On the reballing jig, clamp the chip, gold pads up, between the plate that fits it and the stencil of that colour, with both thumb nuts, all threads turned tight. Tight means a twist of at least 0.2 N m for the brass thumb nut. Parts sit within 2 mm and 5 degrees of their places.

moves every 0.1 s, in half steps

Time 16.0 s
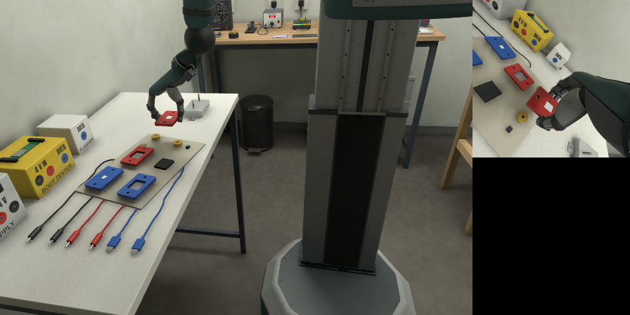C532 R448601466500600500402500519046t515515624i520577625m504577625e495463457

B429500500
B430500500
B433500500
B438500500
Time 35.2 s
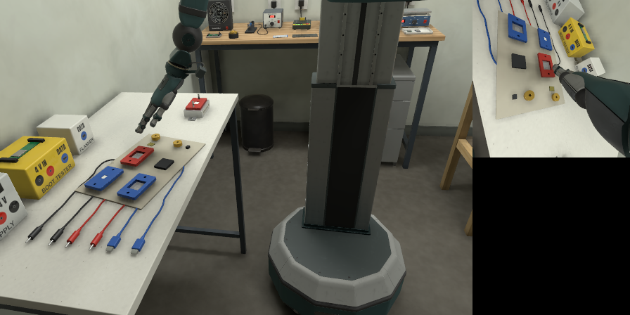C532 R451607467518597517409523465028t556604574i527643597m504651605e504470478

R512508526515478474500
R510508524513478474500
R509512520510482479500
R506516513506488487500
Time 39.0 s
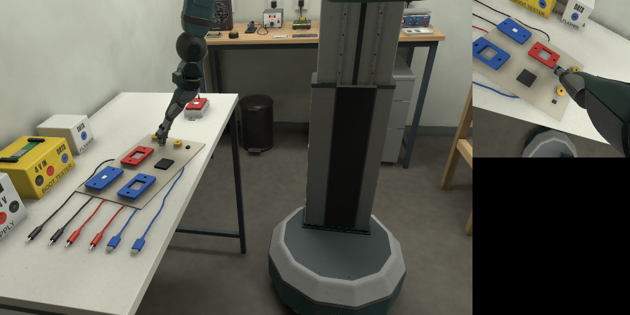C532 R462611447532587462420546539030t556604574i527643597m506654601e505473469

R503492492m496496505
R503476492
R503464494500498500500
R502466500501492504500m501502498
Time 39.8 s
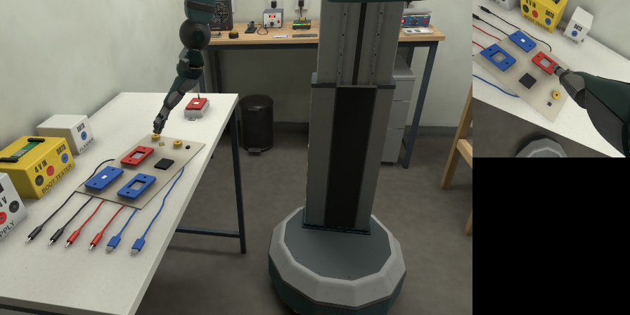C532 R462604449529590469411538527030t556604574i527643597m504654602e507465471

R493502515507470519500m500501498
R491502517507472519500m500500499
R491502517509472520500
R489502518511472520500
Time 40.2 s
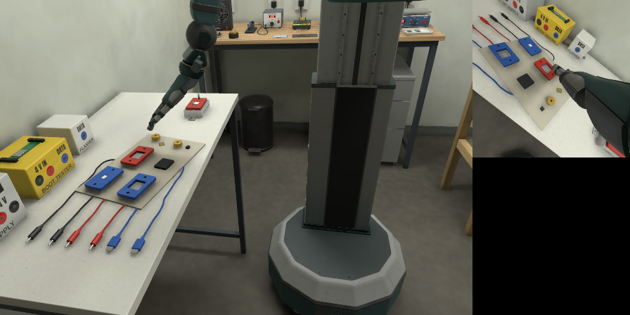C532 R460604452523595478404525511030t556604574i527643597m504654601e506465472

R487502518511474518500
R485502518511476518500
R483502517513476521500
R481502517513474521500
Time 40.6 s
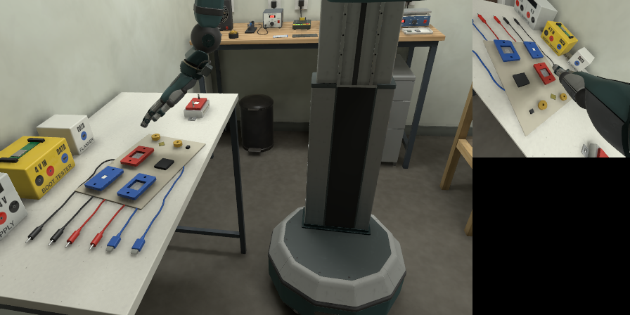C532 R456605457510599491401509491029t556604574i527643597m504653601e505467474

R483502515513478517500
R485500514510484514500
R490500508506490509500
hold
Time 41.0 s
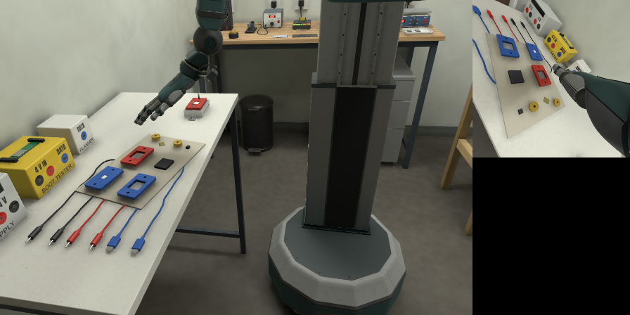C532 R453605460500600500402500479029t556604574i527643597m504653601e505468476

hold
hold
R500500500t503498501i500499502m500499502
Rt518481511i496491510m499481515
Rt521452530i492481518m499428522
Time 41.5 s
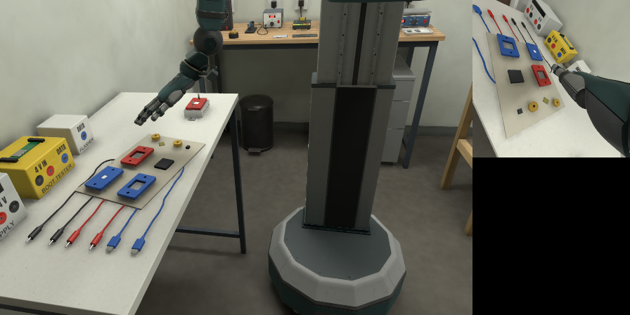C532 R453605460500600500402500479030t561600577i526642599m504650606e505468476

Rt500424544i490472521m501398489
Rt457409540i492471517m503414460
Rt441427523i496479510m502458455
Rt457455506
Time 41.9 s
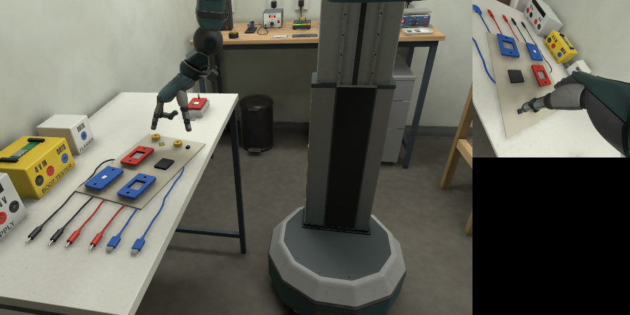C532 R453605460500600500402500479053t540508626i516609622m506545585e505468476

Rt480479497m500498493
Rt493491498m500500495
Rt494496499
hold
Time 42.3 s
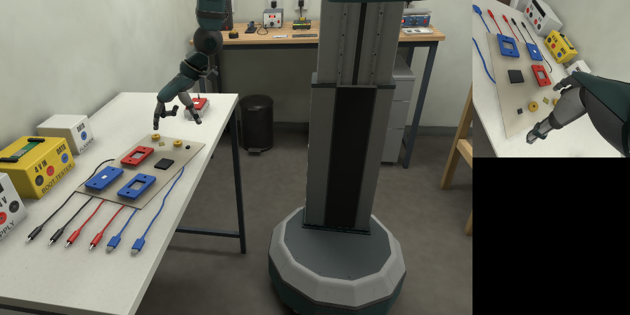C532 R453605460500600500402500479072t518488623i515606623m506544575e505468476

Rt497500500
R498500500t499503501i500494502
R486510501t499511501i499481497
R467520502i500482496
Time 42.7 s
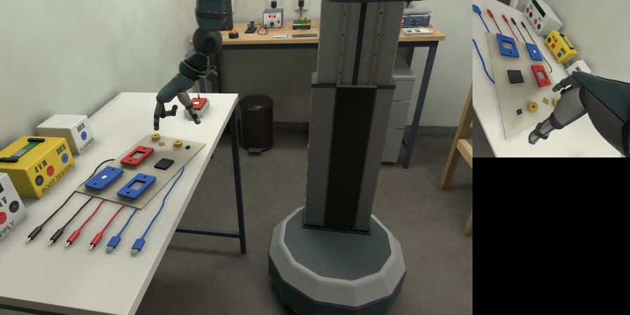C532 R452606460500600500402500479064t516491624i515598625m506544575e504469476

R449532503500502500500t500512500i500485490
R436538505500504500500t500509496i501488485
R442536506t500511490i501489488
R459526505500502502500t500513483i501490493
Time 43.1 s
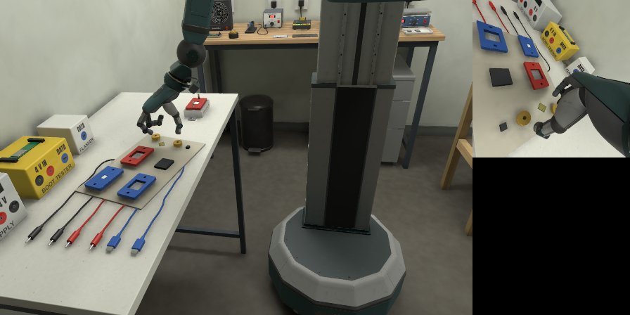C532 R440613461501600500402501480039t516506621i516577609m506544575e502480477

R479512504500502502500t500511485i501491498
Rt501511491i501495500
R498500500t501510497i500496500
Rt500503499i500496499m500500499
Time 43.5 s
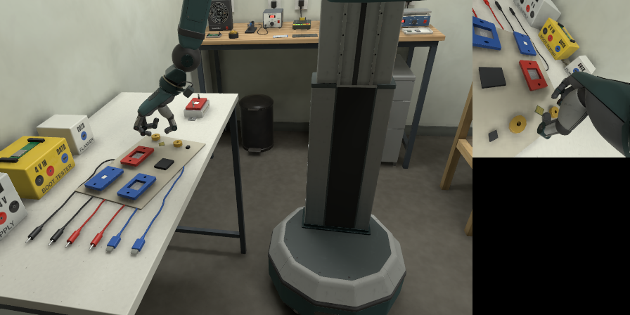C532 R437615461500600500402500481021t516520607i517569608m506544575e501482478

R500500500t500498500i500499500
Rt500501500
Rm500500501
Rt501505499
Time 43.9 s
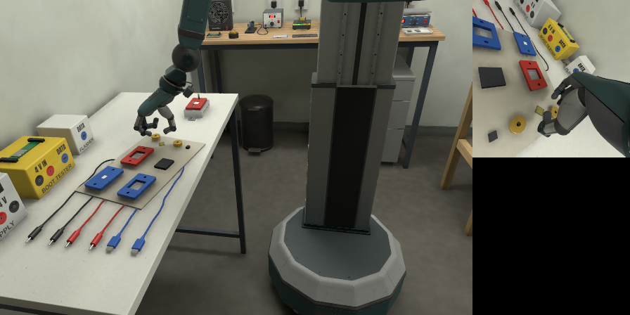C532 R437615461500600500402500481018t516522607i517568607m506543574e501482478

R500504500t501505498i501494498m500500499
R502518500t500501500i500499500m501500500
R504530499500500502500i500501500
R504534499t500500501m500500501
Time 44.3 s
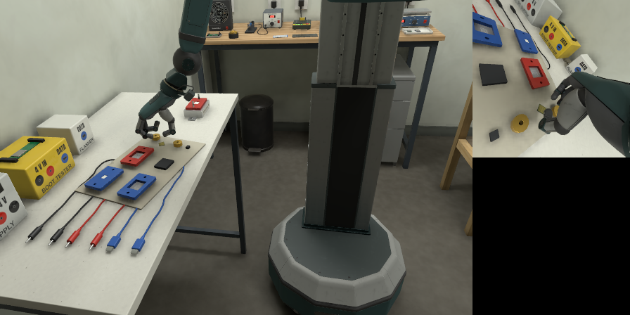C532 R437618461500600500402500481014t517525606i517567607m507543574e501485477

R504528501
R502524500
R500518500
R500510500
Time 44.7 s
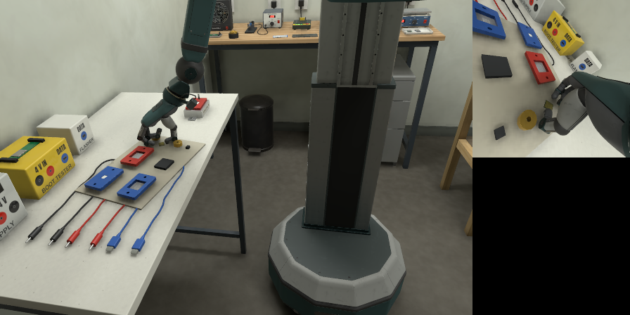C532 R438623461499600500402499481015t517526606i517568607m506543574e501490477

Ri500500501
hold
Rt500499501
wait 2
Rt501505501i500496501
hold
Ri500495500
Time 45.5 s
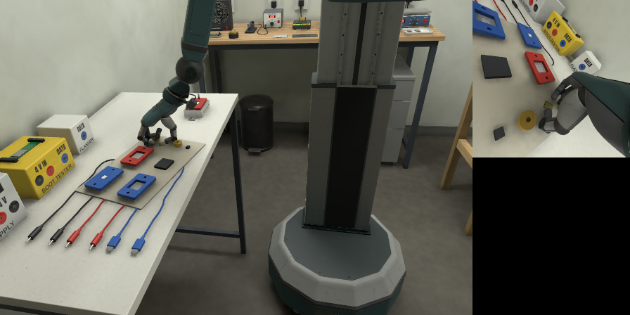C532 R438623461499600500402499481013t517527607i517566608m506543574e501490477

Ri501495500
Rt500503500i500495500
Ri500495500
Rt500498500i501495500
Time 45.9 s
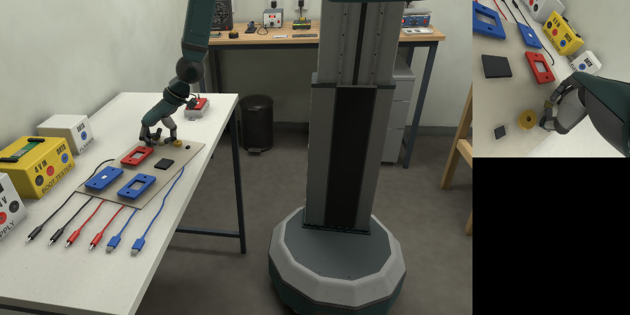C532 R438623461499600500402499481009t517529607i518562608m506543574e501490477

Ri501495500
Ri501495500
Ri500495500
hold
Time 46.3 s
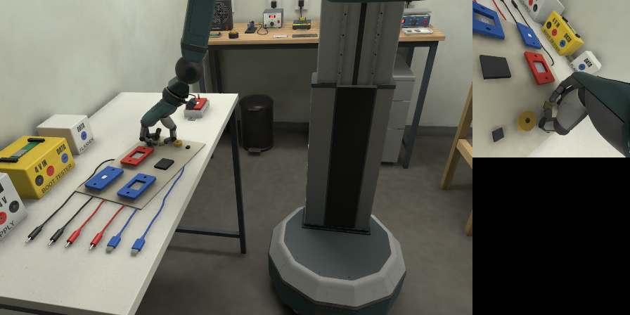C532 R437623461499600500402499481008t517527606i519557608m506543574e501490477

Ri500495500
hold
Ri501495500
Rt500501500i500499500
Rt500504499i500497499m500500498
R506506501t500505498i500497498m500500497
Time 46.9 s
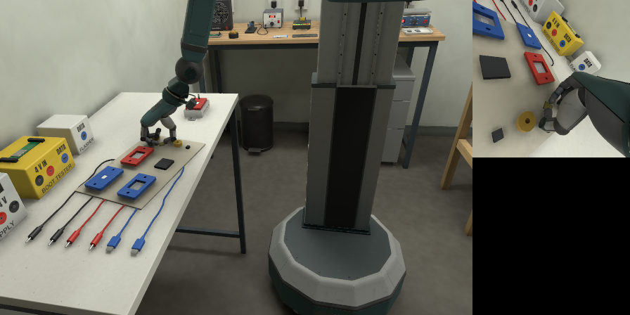C532 R437623461498600500402498481006t517527606i519555608m506543574e501490477

R506500501m500500497
R504488501i501496498m500500497
R502472500t500502499m500500497
R500452502m500500497
